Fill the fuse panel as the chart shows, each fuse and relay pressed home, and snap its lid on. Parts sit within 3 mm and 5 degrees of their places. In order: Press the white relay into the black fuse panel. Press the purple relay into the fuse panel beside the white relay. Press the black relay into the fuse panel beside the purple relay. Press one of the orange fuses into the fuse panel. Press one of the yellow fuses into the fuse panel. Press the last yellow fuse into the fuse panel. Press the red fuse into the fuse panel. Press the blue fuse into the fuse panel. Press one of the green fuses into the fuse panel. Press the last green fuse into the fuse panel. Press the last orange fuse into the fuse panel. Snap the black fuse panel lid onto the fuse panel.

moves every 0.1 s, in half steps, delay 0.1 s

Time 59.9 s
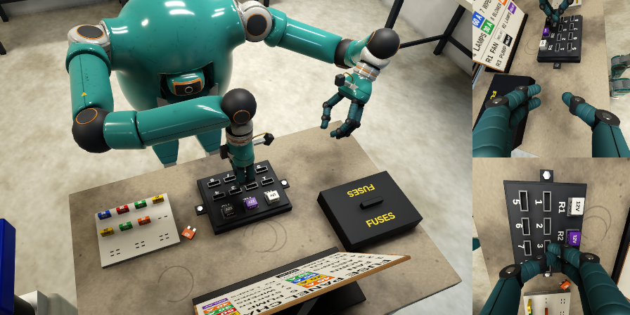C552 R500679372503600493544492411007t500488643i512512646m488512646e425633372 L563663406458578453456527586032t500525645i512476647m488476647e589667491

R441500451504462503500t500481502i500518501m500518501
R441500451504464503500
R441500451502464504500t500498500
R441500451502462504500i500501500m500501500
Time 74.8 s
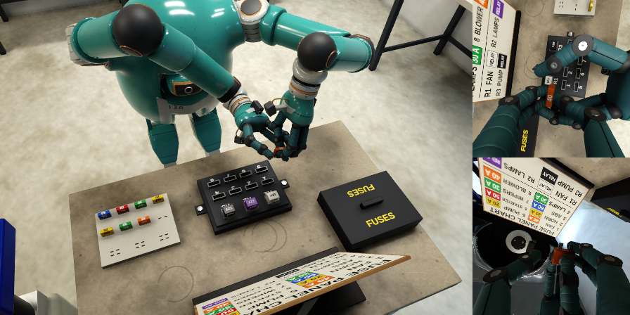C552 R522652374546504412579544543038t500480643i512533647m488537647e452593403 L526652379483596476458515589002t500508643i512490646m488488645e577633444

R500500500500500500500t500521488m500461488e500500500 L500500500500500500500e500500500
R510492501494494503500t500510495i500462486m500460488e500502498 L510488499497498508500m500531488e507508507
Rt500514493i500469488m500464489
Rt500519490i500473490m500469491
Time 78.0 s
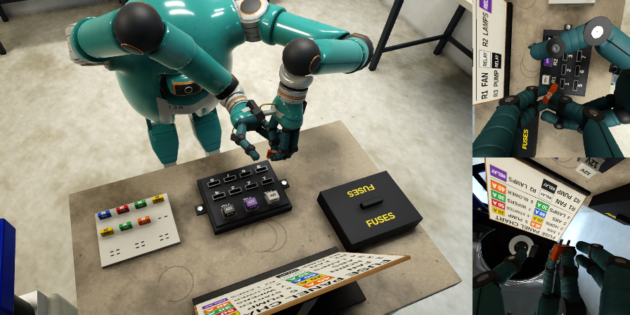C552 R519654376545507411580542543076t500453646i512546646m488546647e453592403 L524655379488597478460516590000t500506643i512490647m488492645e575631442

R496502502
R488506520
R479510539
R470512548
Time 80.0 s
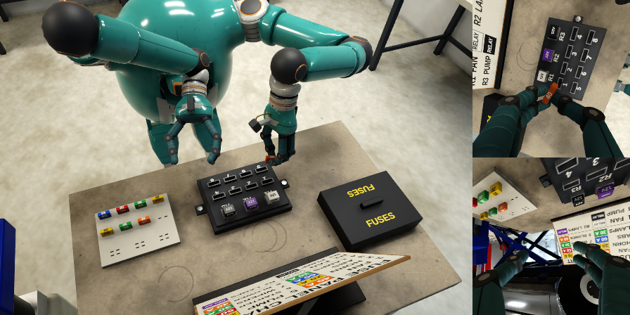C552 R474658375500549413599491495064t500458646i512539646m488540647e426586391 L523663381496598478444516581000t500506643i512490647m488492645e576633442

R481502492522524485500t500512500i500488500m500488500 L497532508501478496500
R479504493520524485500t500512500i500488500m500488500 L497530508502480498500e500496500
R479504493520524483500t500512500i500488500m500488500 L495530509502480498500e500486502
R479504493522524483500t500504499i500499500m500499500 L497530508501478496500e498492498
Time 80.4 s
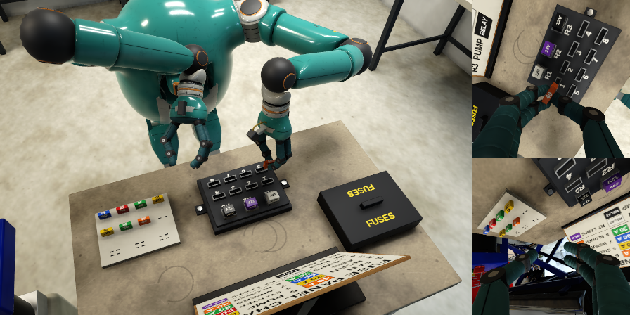C552 R469659374491565424594480472033t500474646i512524646m488524647e415588387 L523671384503598480431516570000t500506643i512490647m488492645e575634442

R477504493522524485500t500511497i500493498m500492498 L497530506501480496500
R477506493522524485500t500504500i500497500m500496500 L497536506502486498500
R479506493522524483500t500504500 L499536504500492498500
R479506493522524483500t500501501i500498501m500498501 L498536502
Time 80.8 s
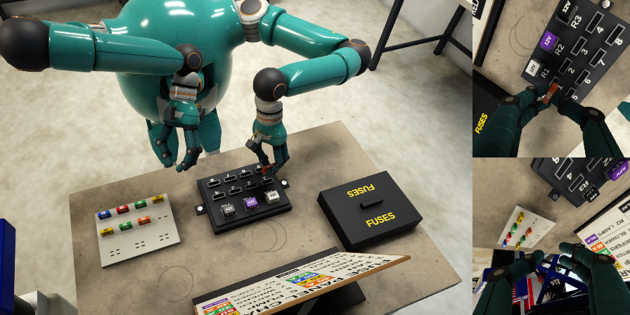C552 R464661373487578439584476451022t500480645i512520646m488519646e405590384 L522678385508598481423518562000t500506643i512490647m488492645e575636441

R479506493522524485500t500512496i500491498m500491497 L498534502
R477508493522524485500t500501500i500498500m500499500 L500522502
R477506493522524483500
R477506493522524483500 L500500500
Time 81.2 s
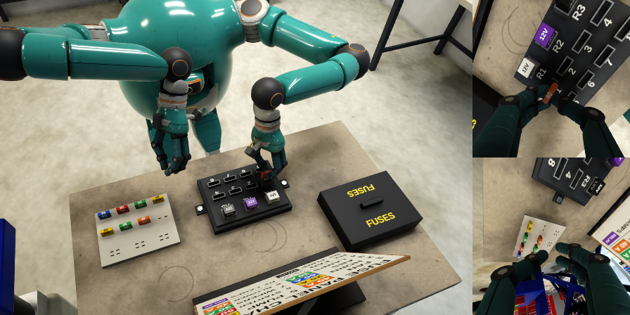C552 R459663372488589456570476433014t500484644i512516646m488516646e395593382 L522683385508598481423518562000t500506643i512490647m488492645e575638441

R477508493522524485500t500497501
R477508493522524485500e454512502 Lt500480489i500520490m500520489
R477508493522524483500
R477506493520524483500
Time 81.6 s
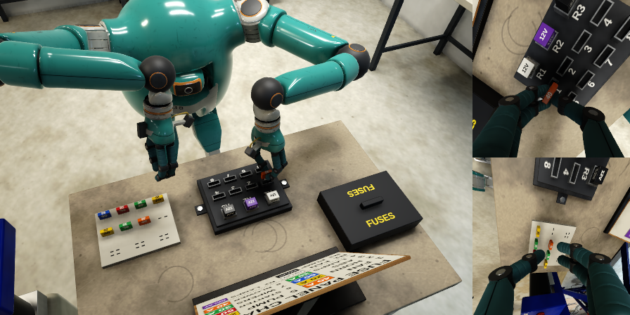C552 R454664371492596473553481418018t500482645i512517646m488517647e384597382 L522683385508598481423518562000t500506643i512490647m488492645e575638441

R477508493522524485500
R479508495520522485500
R479508495518520486500
R485506496515516490500
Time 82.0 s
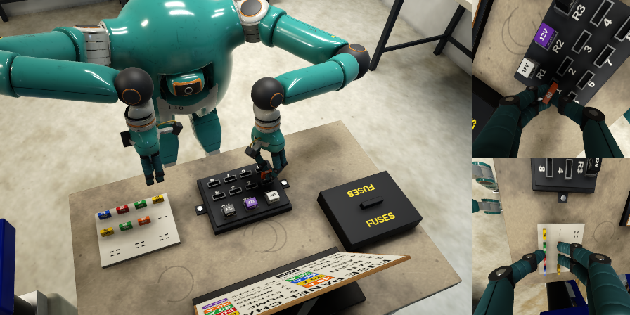C552 R449666370501599489537489408018t500482645i512517646m488517647e375601383 L522683385508598481423518562000t500506643i512490647m488493645e575638441

R492504497509510495500
R496502499504504498500
hold
hold
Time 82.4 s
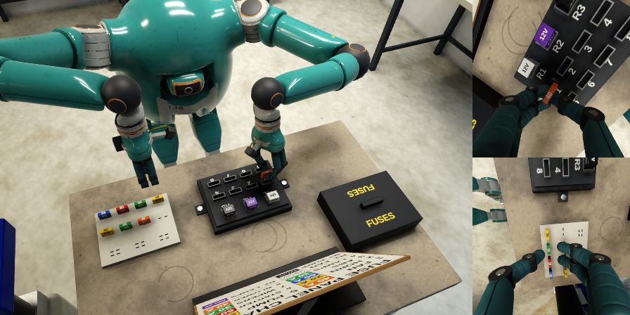C552 R448667369503600493532493406018t500482645i512517646m488517647e372602383 L522683385508598481423518562000t500506643i512490647m488493645e575638441

L502502498502502500500
L505502495502506500500
L505504495502506500500
L505506495500506500500
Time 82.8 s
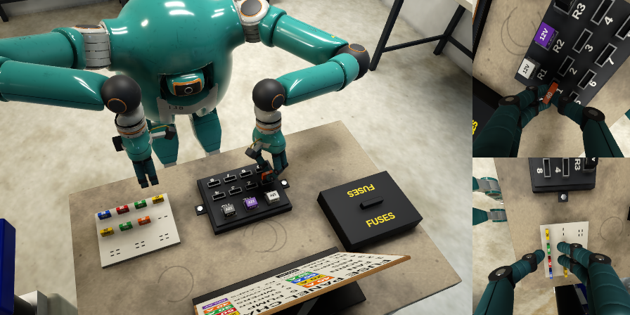C552 R448667369503600493532493406018t500482645i512517646m488517647e372602383 L523683384507598482425517564000t500506643i512490647m488493645e575638441

L502512498
L500516500
hold
hold
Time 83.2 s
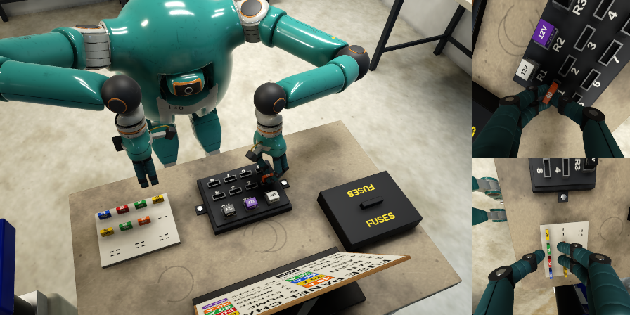C552 R448667369503600493532493406018t500482645i512517646m488517647e372602383 L523686384507598482427518565000t500506643i512490647m488493645e576640442

L500500500
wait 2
L500502500
L500504500
L500506500
L500508500
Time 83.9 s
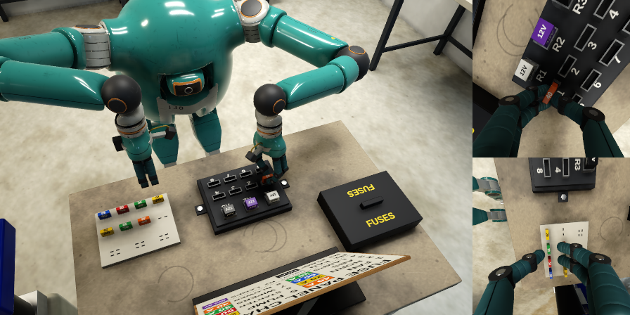C552 R448667369503600493532492406018t500482645i512517646m488517647e372602383 L523687384507598481426518565000t500506643i512490647m488493645e576640442

L500506500
L500504500
L500504500
Lt500479487i500521490m500521487
Lt500476485i500524488m500524485
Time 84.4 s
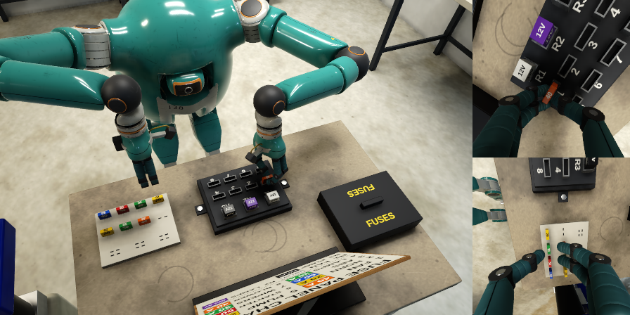C552 R448667369503600493532492406018t500482645i512517646m488517647e372602383 L523687384507598481426518565000t500506643i512490647m488493645e576641442

Lt500473482i500526486m500526483
Lt500472480i500528484m500527482
hold
Lt500478487i500522489m500521488
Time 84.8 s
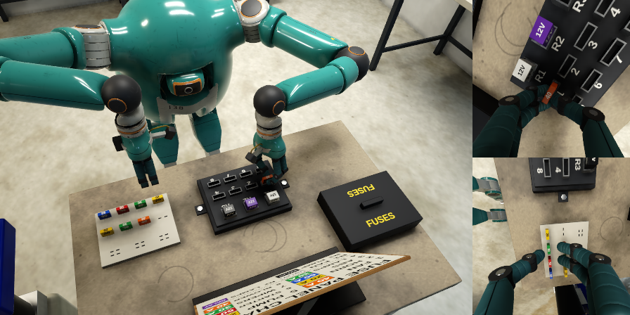C552 R448667369503600493532493406018t500482645i512517646m488517647e372602383 L523687384507598481426518565000t500505642i512490647m488493644e576641442

Lt500492497i500508497m500507497
Lt500501500i500499500m500499500
Lt500503500i500498500m500498500
Lt500504500i500498499m500498499
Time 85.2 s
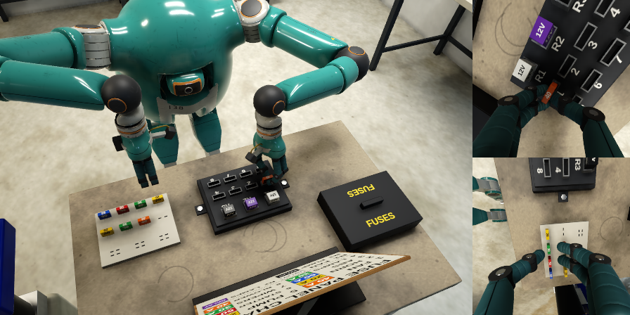C552 R448667369503600493532492406018t500482645i512517646m488517647e372602383 L523687384507598481426518565001t500507643i512487648m488491645e576641442

Lt500505500i500497499m500497499
Lt500509502i500494499m500492501
Lt500508502i500495500m500490502
Lt500506502i500497500m500493502
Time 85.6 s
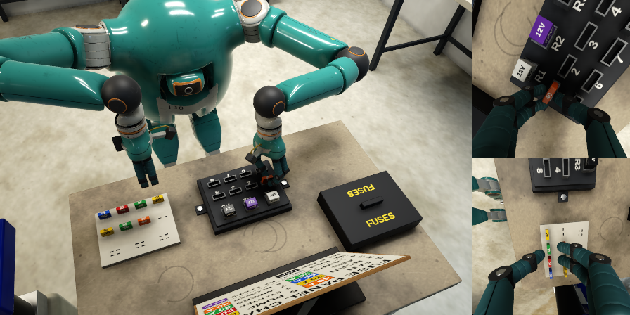C552 R448667369503600493532493406018t500482645i512517646m488517647e372602383 L523688384507598481426518565014t500515644i512483647m488485645e576641442

Lt500504501m500495501
Lt500502501i500501500m500500501
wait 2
Lm500501500
L500498500
L500486500
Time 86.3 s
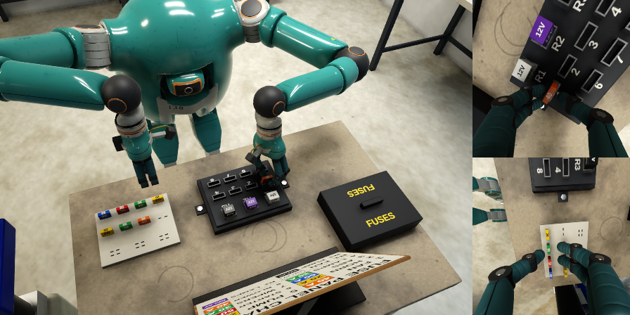C552 R448667369503600493532492406018t500482645i512517646m488517647e372602383 L523688384507598481426518565019t500518646i512483647m488482647e576641442

L500474500500502500500
L500476500502504500500
L500486498502506500500
L500494498502508500500
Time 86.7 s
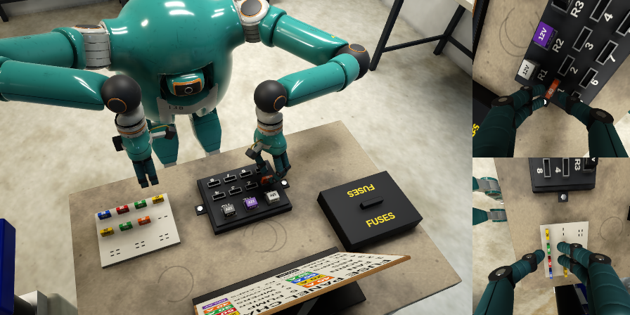C552 R448667369503600493532492406018t500482645i512517646m488517647e372602383 L523683384507598482428517568019t500518646i512483647m488482647e575638441

L500498498502508500500
L500500498502508500500
L500500500502508500500
L500500500502510500500
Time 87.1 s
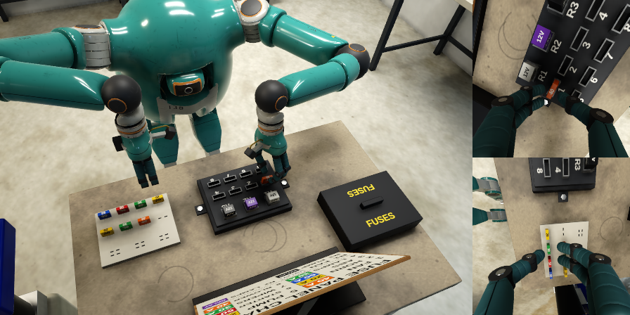C552 R448667369503600493532493406018t500482645i512517646m488517647e372602383 L523683384506598483433516572019t500518646i512483647m488482647e575638441

L500500498502510500500
L500500498502508500500
L500500500502508500500
L500500500504508499500
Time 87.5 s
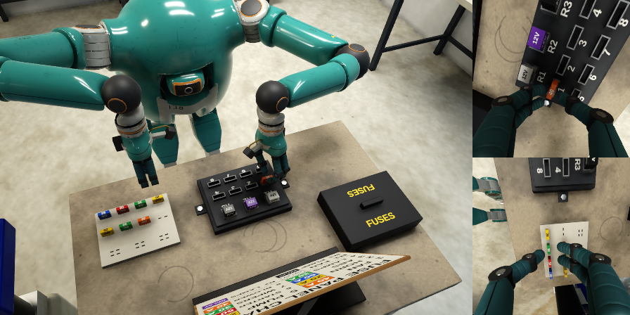C552 R448667369503600493532493406018t500482645i512517646m488517647e372602383 L523683384505599484438515577019t500518646i512483647m488482647e575638441

L500500498504508499500
L500500498502510500500
L500498500502510500500
L500498500502508500500
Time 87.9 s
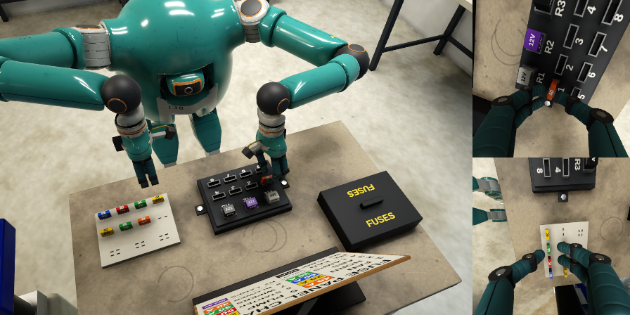C552 R448667369503600493532493406018t500482645i512517646m488517647e372602383 L523683383504599486444514581019t500518646i512483647m488482647e575638441

L500500498502508498500
L500500498502508498500
L500500498502508500500
L498500498502508500500
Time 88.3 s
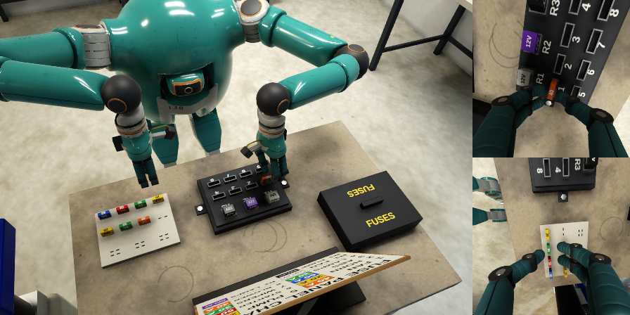C552 R448667369503600493532493406018t500482645i512517646m488517647e372602383 L523682383504599487449513585019t500518646i512483647m488482647e574638440

L498498498502510500500
L500498500502510500500
L500500500502508500500
L500500498502508500500
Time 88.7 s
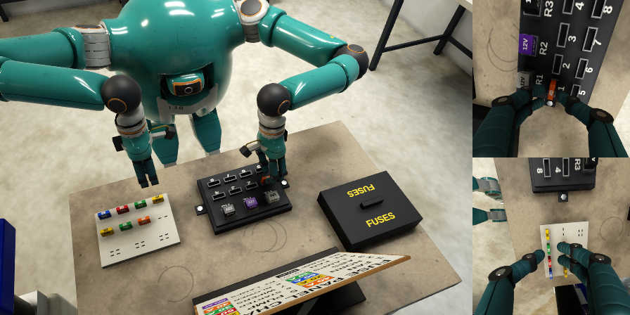C552 R448667369503600493532492406018t500482645i512517646m488517647e372602383 L523682383504599488455512588019t500518646i512483647m488482647e574638440

L500500498502508500500
L500500498502510500500
L498500500502510500500
L498498500502508500500
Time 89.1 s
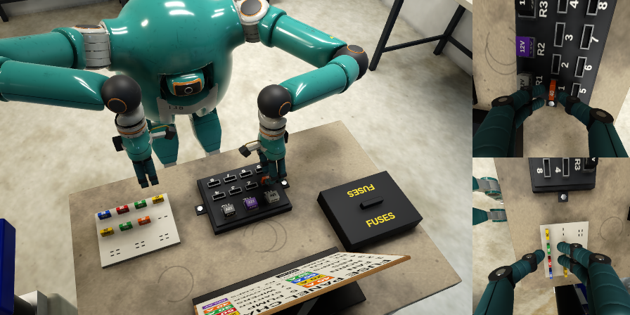C552 R448667369503600493532493406018t500482645i512517646m488517647e372602383 L522682383503599490461511592019t500518646i512483647m488482647e574638439

L500498498502508498500
hold
hold
hold
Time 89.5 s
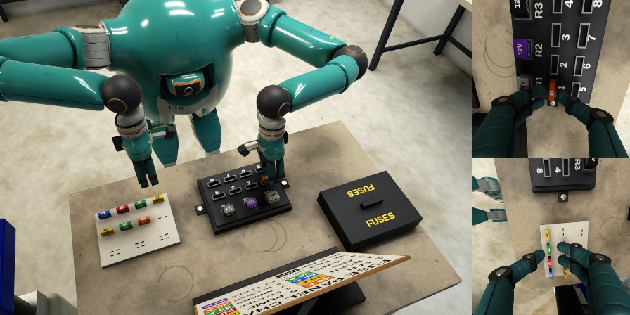C552 R448667369503600493532492406018t500482645i512517646m488517647e372602383 L522682382504599490465510593019t500518646i512483647m488482647e573638439

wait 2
L500504500501500504500
L500506500499500508500
L502506500497498508500
L502506502497498508500
L500506500497500508500
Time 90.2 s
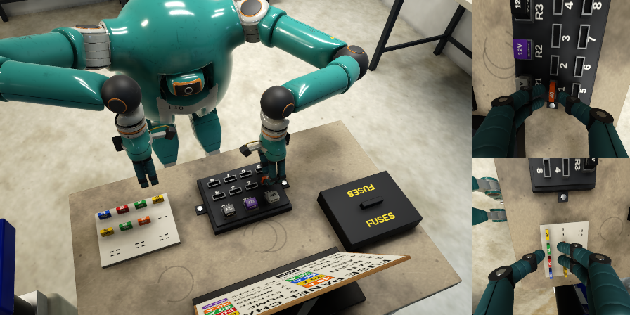C552 R448667369503600493532493406018t500482645i512517646m488517647e372602383 L523683382499599489463510593019t500518646i512483647m488482647e575639441

L500506500497500508500t500496500i500504500m500505500
L502506500497500508500t500495500i500505500m500506500
L502506500497500508500t500495500i500505500m500506500
L500504500t500495500i500505500m500506500
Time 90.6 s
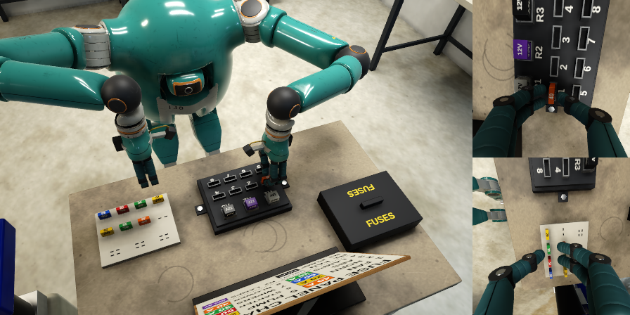C552 R448667369503600493532493406018t500482645i512517646m488517647e372602383 L523684382492599487463509592012t500515646i512486647m488486647e577641444

Lt500495500i500505500m500506500
Lt500497500i500505500m500506500
Lt500493497i500505498m500506497
Lt500479488i500515492m500516491
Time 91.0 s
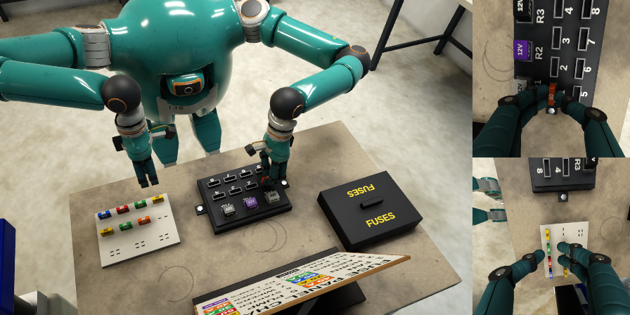C552 R448667369503600493532492406018t500482645i512517646m488517647e372602383 L523685382491599486463509592006t500513646i512489647m488490648e577641444

L500500500t500467478i500525486m500525485
L500496500501500496500t500465475i500527484m500528483
L498490500503500490500t500466476i500528484m500528484
L498488500503500490500t500467477
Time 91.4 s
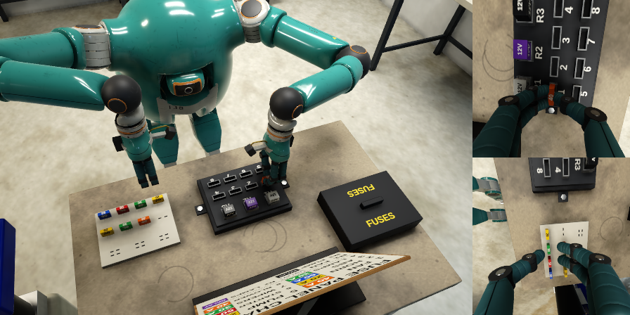C552 R448667369503600493532493406018t500482645i512517646m488517647e372602383 L523684383493599487463509592002t500510644i512490646m488491646e576640442

L498488498505502489500
L500490500505502489500
L498490500503500490500
L498494500
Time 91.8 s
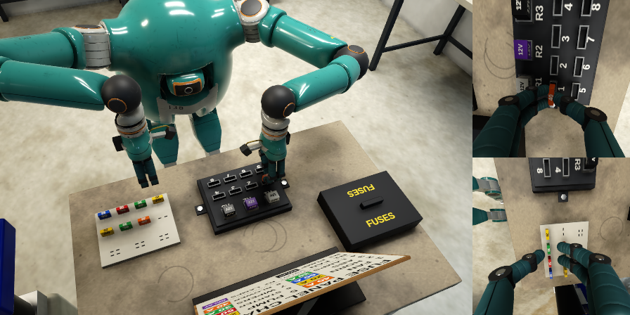C552 R448667369503600493532493406018t500482645i512517646m488517647e372602383 L523682383501600490464510593002t500510644i512490646m488491646e573638439

L500498500502500498500
L502500500
hold
hold
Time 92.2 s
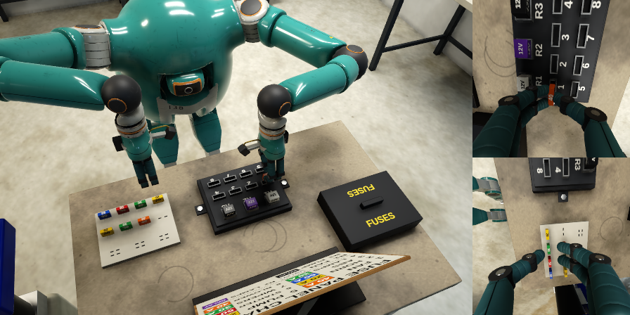C552 R448667369503600493532493406018t500482645i512517646m488517647e372602383 L522681383503600491464509593002t500510644i512490646m488491646e573637438

L500502500496500499500
L498506502494502499500
L498512502
L500516500
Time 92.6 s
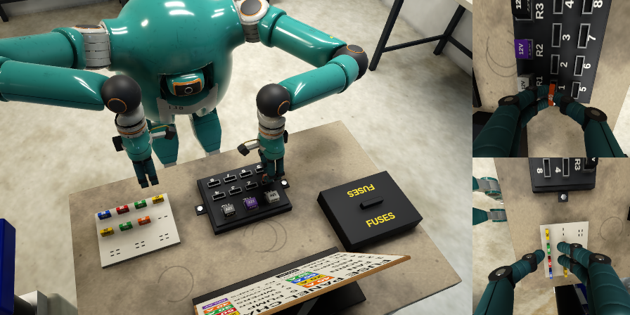C552 R448667369503600493532492406018t500482645i512517646m488517647e372602383 L522682383504599489465512593002t500510644i512490646m488491646e574638439

L500518500
L500518500
L500520500
L500520500
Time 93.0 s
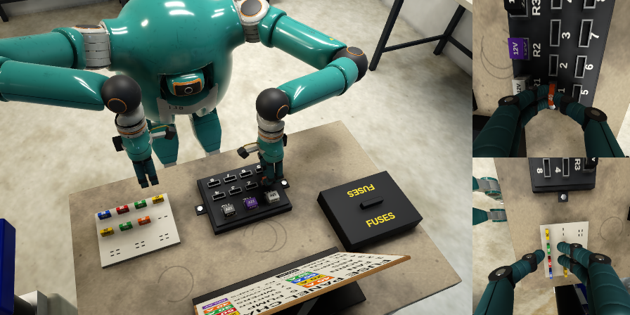C552 R448667369503600493532492406018t500482645i512517646m488517647e372602383 L522686383504599488465512593002t500510644i512490646m488491646e574640439

L500524500
L500526500
L500526500t500468479
L500518500
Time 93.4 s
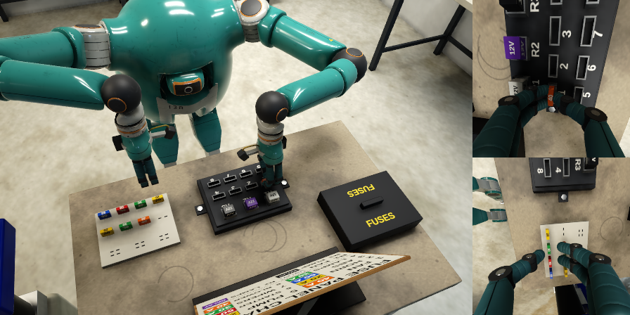C552 R448667370503600493532492406018t500482645i512517646m488517647e372602383 L522688383504599488465513593002t500509644i512490646m488490646e574641440

L500510500
L500502500
L500496500
L500492500t500467478
